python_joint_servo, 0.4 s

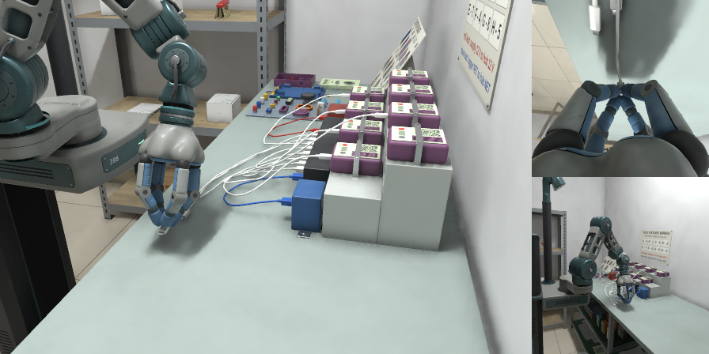R joints 78 -103 20 128 29 41 46, 375 -177 865, -3 -41 -91, 78 -58 24, 5, tips 0 -13 158, 15 0 158, 0 10 157, -9 0 158. Torso joints 572. Base. Camera 743 -795 1276, -26 86 -44, 96 28 -1
arm.servo_j([1.368, -1.802, 0.347, 2.229, 0.504, 0.719, 0.809])
arm.gripper.move(0.005)
arm.move_thumb(0.000, -0.013, 0.158)
arm.move_index(0.015, 0.000, 0.158)
arm.move_middle(0.000, 0.010, 0.157)
arm.move_ring(-0.009, 0.000, 0.158)
torso.move(0.572)
base.move(0.000, 0.000, 0.000)

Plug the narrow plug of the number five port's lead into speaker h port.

arm.servo_j([1.339, -1.828, 0.206, 2.261, 0.521, 0.688, 0.557])
arm.gripper.move(0.000)
arm.move_thumb(0.000, -0.002, 0.152)
arm.move_index(-0.001, 0.000, 0.150)
arm.move_middle(0.000, -0.002, 0.150)
arm.move_ring(0.006, 0.000, 0.150)
